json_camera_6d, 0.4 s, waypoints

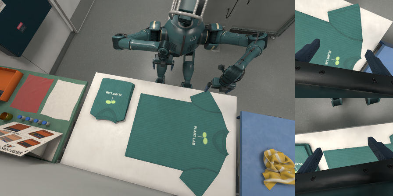R 109 -211 999, 6 35 93, 99 9 -10, 110. L 419 -44 868, 6 35 93, 99 9 -10, 110. Base. Camera 1886, -6 -35 -93
{"right": {"position": [0.109, -0.211, 0.999], "rotation": [0.118, -0.931, 0.345, 0.991, 0.089, -0.099], "gripper": 0.110}, "left": {"position": [0.419, -0.044, 0.868], "rotation": [0.116, -0.932, 0.344, 0.991, 0.088, -0.097], "gripper": 0.110}, "base": [0.000, 0.000, 0.000]}

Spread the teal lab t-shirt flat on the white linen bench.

{"right": {"position": [0.109, -0.212, 0.999], "rotation": [0.118, -0.931, 0.345, 0.991, 0.089, -0.099], "gripper": 0.110}, "left": {"position": [0.419, -0.045, 0.868], "rotation": [0.116, -0.931, 0.345, 0.991, 0.088, -0.097], "gripper": 0.110}, "base": [0.101, 0.046, -0.068]}
